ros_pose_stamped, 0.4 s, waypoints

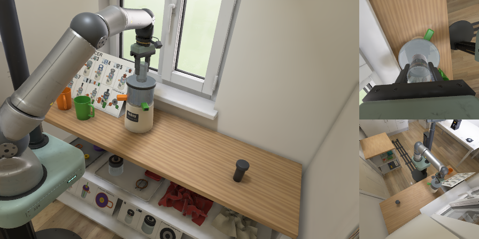R 105 592 308, 0 0 -100, -19 -98 0, 48. Camera 656 -303 749, -29 79 -54, 89 43 14
pose: {position: {x: 0.1046, y: 0.5916, z: 0.3083}, orientation: {x: -0.996, y: 0.093, z: 0.001, w: 0.002}}
gripper: {position: 0.0480}

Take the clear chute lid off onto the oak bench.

pose: {position: {x: 0.1045, y: 0.5907, z: 0.3097}, orientation: {x: -0.994, y: -0.109, z: 0.000, w: 0.001}}
gripper: {position: 0.0384}
